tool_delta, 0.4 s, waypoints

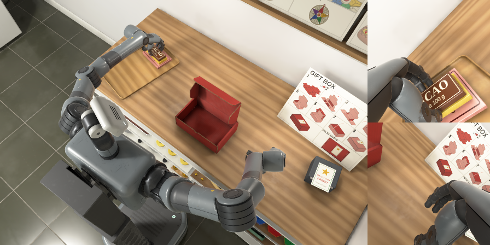R 313 1257 477, -10 98 -14, 58 17 80, 55, tips 17 11 124, 27 82 125, 6 83 124, -16 82 121. L -197 1364 1202, 0 100 1, -79 1 -62, 46, tips 17 -15 124, 26 -77 124, 6 -77 124, -15 -76 121. Base. Camera 2245, -3 88 48, 100 3 0

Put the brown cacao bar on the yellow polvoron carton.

R500500500500500500499t500500500i500500500m500500500r500500500 L499501503499500499550t500551484i505448483m500447484r495449485 B500500500
